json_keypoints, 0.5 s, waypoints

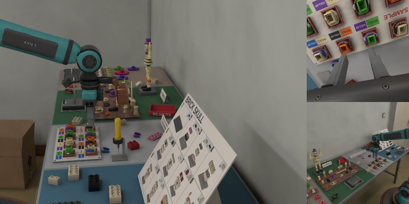R 479 40 87, -1 1 -100, 2 100 1, 40. Base. Camera 590 -1406 641, 7 94 -32, 100 -7 0
{"arm": {"points": [479.4, 39.1, 207.1, 478.0, 9.7, 87.0, 479.4, 70.0, 87.3]}, "base": [0.0, 0.0, 0.000]}

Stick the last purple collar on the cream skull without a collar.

{"arm": {"points": [621.9, 76.7, 185.1, 615.8, 47.3, 65.1, 627.4, 106.6, 65.1]}, "base": [-0.2, -0.3, 0.000]}
